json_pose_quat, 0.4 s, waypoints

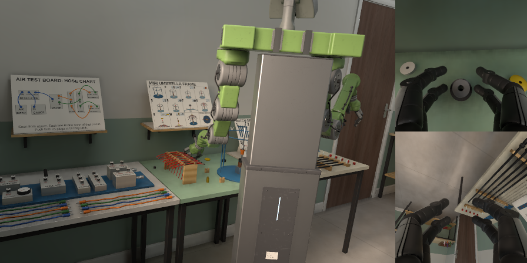R 429 -519 378, 35 -31 -88, 53 84 -9, 39, tips 18 -28 147, 18 27 146, -18 27 146, -18 -27 146. L 682 348 45, 68 33 -66, 43 -90 0, 50, tips 19 33 147, 18 -33 147, -18 -33 147, -18 33 147. Base. Camera -1236 337 639, 98 -1 -22, 0 -100 7
{"right": {"position": [0.429, -0.519, 0.378], "rotation": [0.215, 0.259, 0.936, -0.107], "gripper": 0.039, "thumb": [0.018, -0.028, 0.147], "index": [0.018, 0.027, 0.146], "middle": [-0.018, 0.027, 0.146], "ring": [-0.018, -0.027, 0.146]}, "left": {"position": [0.682, 0.348, 0.045], "rotation": [0.094, -0.887, -0.202, -0.404], "gripper": 0.050, "thumb": [0.019, 0.033, 0.147], "index": [0.018, -0.033, 0.147], "middle": [-0.018, -0.033, 0.147], "ring": [-0.018, 0.033, 0.147]}, "base": [0.000, 0.000, 0.000]}

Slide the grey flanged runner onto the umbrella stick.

{"right": {"index": [0.018, 0.028, 0.147], "middle": [-0.018, 0.028, 0.147], "ring": [-0.018, -0.028, 0.147]}, "left": {"position": [0.683, 0.348, 0.045], "rotation": [0.093, -0.887, -0.202, -0.405], "gripper": 0.046, "thumb": [0.019, 0.030, 0.147], "index": [0.018, -0.030, 0.147], "middle": [-0.018, -0.030, 0.147], "ring": [-0.018, 0.030, 0.147]}}
